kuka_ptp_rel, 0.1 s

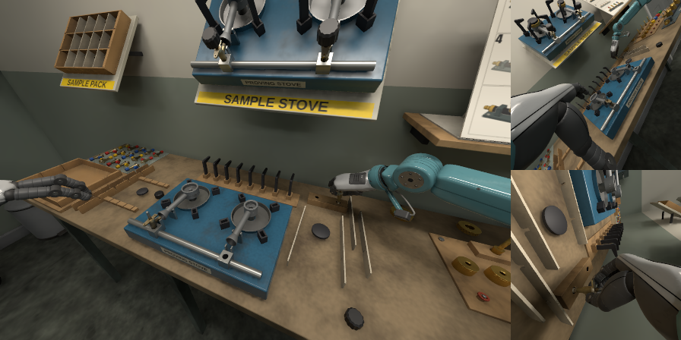R joints 101 61 -90 98 80 -38 -39, 647 -285 69, 53 -21 -82, 37 93 0, 6, tips 15 37 123, 21 61 125, 4 55 124. L joints 123 105 -88 117 124 -66 -35, 410 385 186, 18 -19 -96, -65 72 -26, 96, tips 16 36 106, 21 -130 107, 4 -130 108. Torso joints 185. Base. Head 0 33. Camera 212 0 438, 84 0 -54, 0 -100 0

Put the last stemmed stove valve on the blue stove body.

R: PTP_REL {A1 -1.02, A2 2.54, A3 1.17, A4 2.53, A5 0.83, A6 4.07, A7 -2.55}
R: GRIP(0.0)
R: SET_thumb({thumb_x 0.5, thumb_y 1.8, thumb_z -0.7})
R: SET_index({index_x -0.8, index_y -1.7, index_z -0.6})
R: SET_middle({middle_x 0.1, middle_y -1.4, middle_z -0.3})
L: PTP_REL {A1 0.02, A2 0.04, A3 0.03, A4 0.06, A5 0.00, A6 -0.02, A7 0.04}
